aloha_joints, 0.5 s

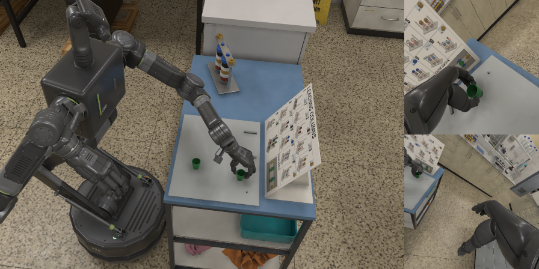R joints 121 88 -61 119 -81 107 -148, 303 -401 426, 0 0 -100, 100 0 0, 96, tips 15 -12 123, 21 106 124, 4 106 125, -13 107 122, -28 104 102. L joints 63 10 -63 71 24 -75 56, 621 25 45, 0 0 -100, -100 -5 0, 29, tips 15 -24 124, 24 -68 125, 7 -68 125, -10 -40 60, -21 -40 54. Torso joints 258. Base. Camera 708 -855 1283, -18 63 -76, 95 32 3
[1.101, 0.171, -1.105, 1.234, 0.420, -1.316, 0.980, 0.30, 0.015, -0.024, 0.124, 0.024, -0.068, 0.125, 0.007, -0.068, 0.125, -0.010, -0.040, 0.060, -0.021, -0.040, 0.054, 2.114, 1.541, -1.059, 2.081, -1.407, 1.871, -2.580, 1.00, 0.015, -0.012, 0.123, 0.021, 0.106, 0.124, 0.004, 0.106, 0.125, -0.013, 0.107, 0.122, -0.028, 0.104, 0.102, 0.258, 0.000, 0.000, 0.000]

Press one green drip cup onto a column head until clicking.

[1.127, 0.233, -1.097, 1.339, 0.464, -1.385, 0.985, 0.15, 0.016, -0.038, 0.120, 0.023, -0.061, 0.123, 0.006, -0.061, 0.123, -0.010, -0.041, 0.058, -0.021, -0.041, 0.052, 2.113, 1.541, -1.060, 2.083, -1.408, 1.870, -2.579, 1.00, 0.015, -0.012, 0.123, 0.021, 0.106, 0.124, 0.004, 0.106, 0.125, -0.013, 0.107, 0.122, -0.028, 0.104, 0.102, 0.258, 0.000, 0.000, 0.000]
